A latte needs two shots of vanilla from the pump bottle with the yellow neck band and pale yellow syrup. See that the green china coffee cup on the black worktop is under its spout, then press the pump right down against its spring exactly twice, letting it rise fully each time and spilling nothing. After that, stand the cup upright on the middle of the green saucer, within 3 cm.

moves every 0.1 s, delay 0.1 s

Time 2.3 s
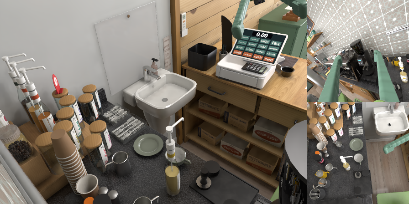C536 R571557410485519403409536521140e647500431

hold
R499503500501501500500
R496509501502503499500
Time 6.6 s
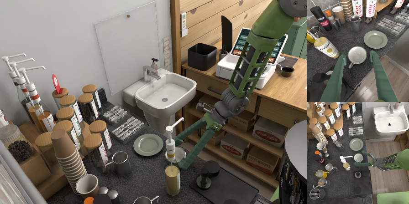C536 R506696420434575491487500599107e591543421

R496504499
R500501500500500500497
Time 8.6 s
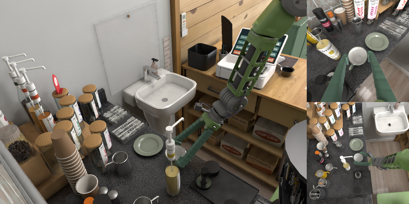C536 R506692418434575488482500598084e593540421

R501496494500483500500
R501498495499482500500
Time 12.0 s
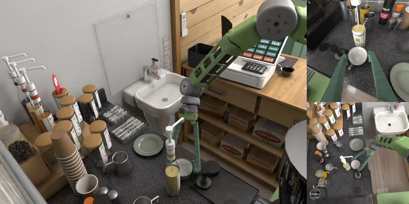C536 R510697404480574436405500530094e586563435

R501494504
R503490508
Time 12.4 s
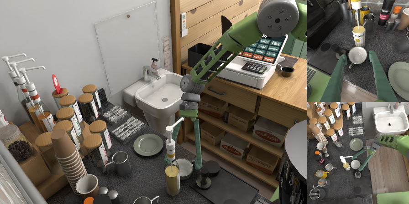C536 R511693407480574436405500530100e587561436

R507466525
R507461522500500500468
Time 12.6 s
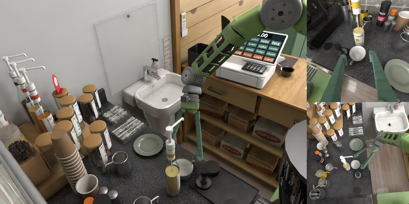C536 R513687412480574436405500530100e590556438

R505456516
R503452510499499500460
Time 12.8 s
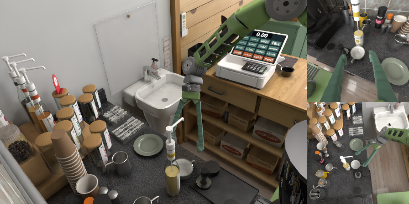C536 R514675417479574437405499531100e595547440

R501450505498499500460
R500449501498499499460
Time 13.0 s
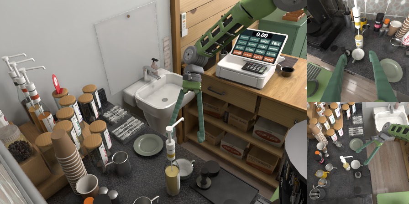C536 R515667419479574436405499530098e597544440

R500448499498499499460
R500448499498500500460
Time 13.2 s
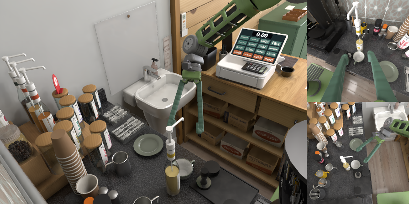C536 R515655419479573435405500530083e601538439

R500449500498500500460
R500449500498499500460
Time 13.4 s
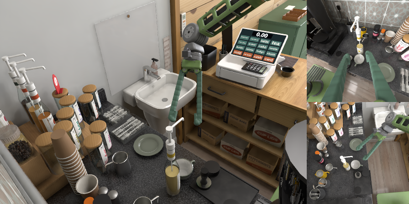C536 R515644418479572434405500531065e604532438

R500449500498499500460
R499449499498500500460
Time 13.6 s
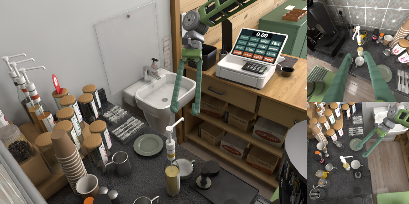C536 R515632418479572434405500530047e607528436

R495451493498500501460
R490457484498499501466
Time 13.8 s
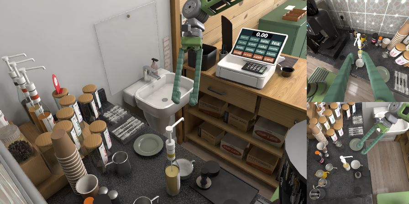C536 R514618417478571433405500530025e612522434

R483471475499499500500
R479486471
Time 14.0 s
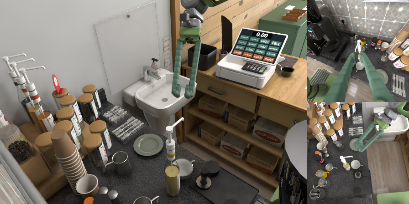C536 R512612414479571432405499530011e612522433

R483495476
R490499485
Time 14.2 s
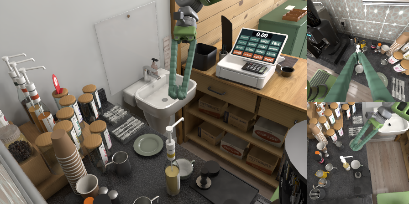C536 R506610407479571433404500529000e609523429

R496500494
hold
